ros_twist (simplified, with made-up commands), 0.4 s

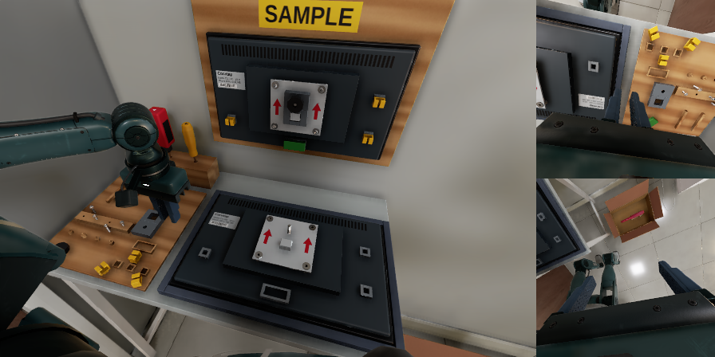R 305 -325 317, 0 0 -100, 0 -100 0, 110. L 343 368 121, 0 -1 -100, -11 99 -1, 17. Base. Head 24 41. Camera 106 34 531, 69 31 -66, 41 -91 0

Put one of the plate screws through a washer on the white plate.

right_twist: {linear: {x: 0.000, y: 0.000, z: 0.000}, angular: {x: 0.00, y: 0.00, z: 0.00}}
right_gripper: {position: 0.110}
left_twist: {linear: {x: -0.033, y: 0.288, z: -0.064}, angular: {x: -0.01, y: 0.00, z: 0.00}}
left_gripper: {position: 0.017}
cmd_vel: {linear: {x: 0.000, y: 0.000}, angular: {z: 0.000}}
head: {pan: 0.00, tilt: 0.00}
